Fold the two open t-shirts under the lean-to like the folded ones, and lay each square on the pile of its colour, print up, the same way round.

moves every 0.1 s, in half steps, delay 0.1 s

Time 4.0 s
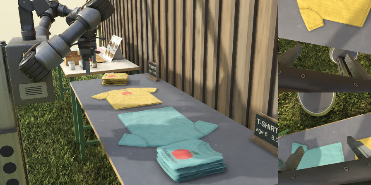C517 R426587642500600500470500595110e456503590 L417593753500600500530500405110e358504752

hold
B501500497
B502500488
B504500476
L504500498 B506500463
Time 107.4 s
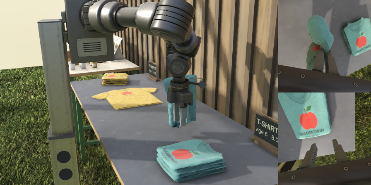C517 R533608506500600500535500406040e521510454 L546591605520597483470489405006e526512675

Le502486488
hold
hold
hold
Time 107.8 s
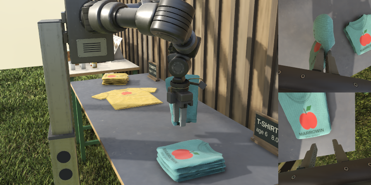C517 R533608506500600500535500406040e520511454 L548591604520597487464495407006e527508671

hold
hold
hold
L498502501
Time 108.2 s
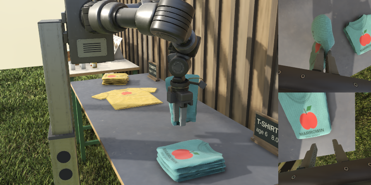C517 R533608506500600500535500406040e520511454 L548590604520597487464494407006e527508671

hold
hold
hold
hold
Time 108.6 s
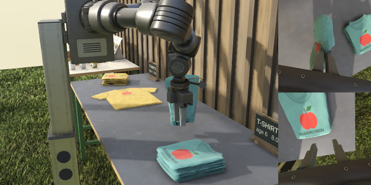C517 R533608507500600500535500406040e520511454 L548591604520597487465494407006e527508671

hold
hold
hold
hold
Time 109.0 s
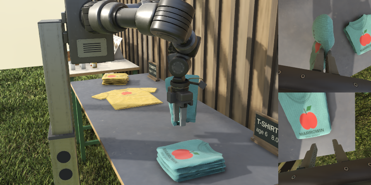C517 R533608506500600500535500406040e520511454 L548591604520597487465494407006e527508671

hold
hold
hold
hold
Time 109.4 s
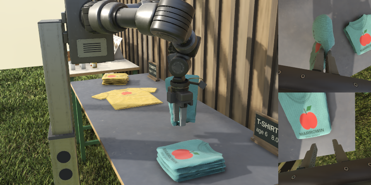C517 R533608506500600500535500406040e520511454 L548591604520597487465494407006e527508671

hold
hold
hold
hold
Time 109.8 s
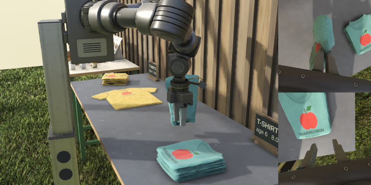C517 R533608507500600500535500406040e520511454 L548591604520597487465494407006e527508671

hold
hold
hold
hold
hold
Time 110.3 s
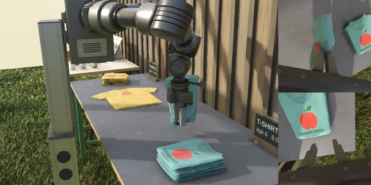C517 R533608506500600500535500406040e520511454 L548591604520597487465494407006e527508671

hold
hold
L506492515504510500500
L512488528511520500500
L517484536513524501500e497458503
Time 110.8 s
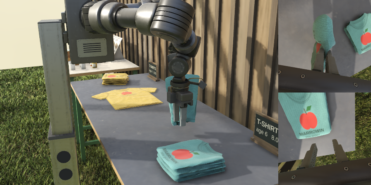C517 R533608506500600500535500406040e520511454 L549589607519598488458497409006e526506672

L516486537513524501500e497446497
L516484537513524501500
L515486535515524500500
L517484536515524500500
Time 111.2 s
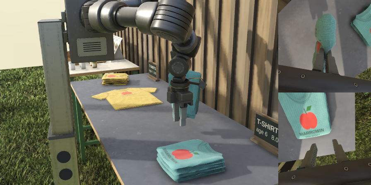C517 R533608506500600500535500406040e521510454 L552587614517598495443506418006e526498672

L517484534513524501500
L516486537513524501500
L516486537516524502500e495466493
L517484534515524500500e493454488
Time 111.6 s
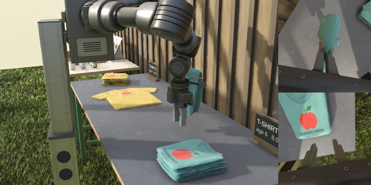C517 R533608506500600500535500406040e521510454 L555584621516599501431512428006e525494672

L516484532513522501500e493460490
L509490520509514501500
hold
hold
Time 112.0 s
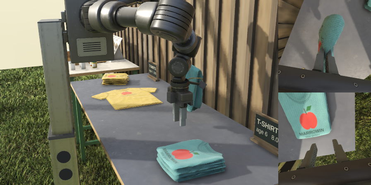C517 R533608506500600500535500406040e521510454 L558582626516598507423517439006e524487671

L501500502500500500500
hold
hold
L497498499
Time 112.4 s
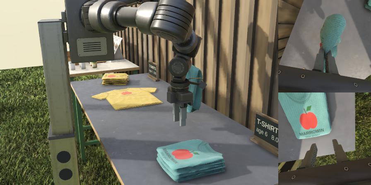C517 R533608506500600500535500406040e521510454 L558582626516598507423517439006e524487671

hold
hold
B499500504
B498500512
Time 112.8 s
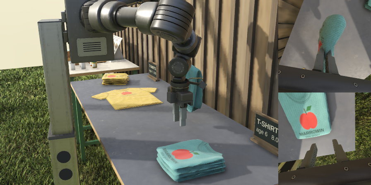C517 R533608507500600500535500406040e521510454 L558582626516598507423517439006e524487671

B496500523
R499498503 B495500532
L498500505 B493500540
B492500548
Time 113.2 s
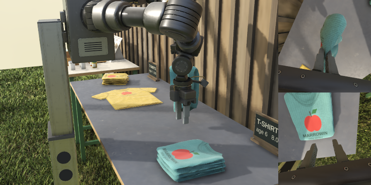C517 R537608515500600500543500410040e530510462 L552582636515598508428517432006e515487678

B490500556
R499500503 L498498501 B489499563
B488499569
L497498503 B488499574
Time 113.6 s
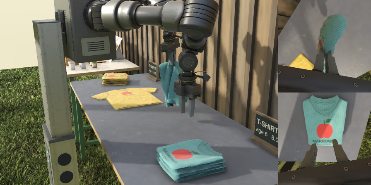C517 R544608534500600500559500419040e547510481 L537582656514598511442517421006e493487690

B487499578
B486499581
R500498500 B485499584
B485499585
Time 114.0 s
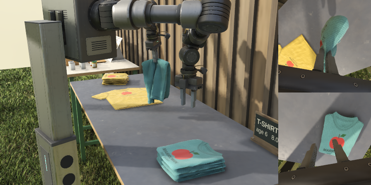C517 R548608561500600500576500435040e563510509 L513582677511598514461517409006e462487701

B485499586
B486499585
B486499584
B486499581
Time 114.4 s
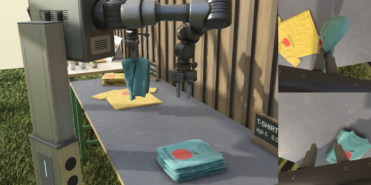C517 R546607588500600500589500455040e572510542 L483582693507598516485517403006e428487703

L499500498500500500495 B486499577
B487499572
B489499567
R499500498 L502498499 B490499559
